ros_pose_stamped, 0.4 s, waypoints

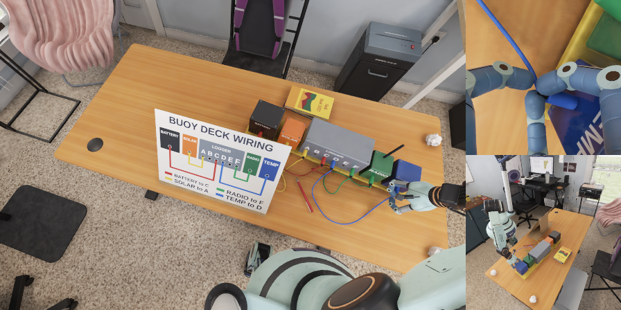R 371 -260 38, 20 23 -95, 97 -19 16, 8, tips 0 -19 133, 9 -2 126, -8 -4 123. Base. Head 17 66. Camera 24 228 817, 39 12 -91, 30 -96 0
pose: {position: {x: 0.3712, y: -0.2602, z: 0.0384}, orientation: {x: -0.756, y: -0.635, z: -0.154, w: 0.023}}
gripper: {position: 0.0084}
thumb: {thumb_x: 0.0000, thumb_y: -0.0185, thumb_z: 0.1330}
index: {index_x: 0.0087, index_y: -0.0024, index_z: 0.1263}
middle: {middle_x: -0.0082, middle_y: -0.0039, middle_z: 0.1233}
base: {forward: 0.0000, left: 0.0000, turn_left: 0.000}
head: {pan: 0.300, tilt: 1.157}

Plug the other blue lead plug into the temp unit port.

pose: {position: {x: 0.3635, y: -0.2598, z: 0.0385}, orientation: {x: -0.757, y: -0.636, z: -0.152, w: 0.023}}
gripper: {position: 0.0044}
thumb: {thumb_x: 0.0000, thumb_y: -0.0184, thumb_z: 0.1325}
index: {index_x: -0.0069, index_y: 0.0005, index_z: 0.1164}
middle: {middle_x: 0.0069, middle_y: -0.0001, middle_z: 0.1159}
base: {forward: 0.0002, left: 0.0000, turn_left: 0.000}
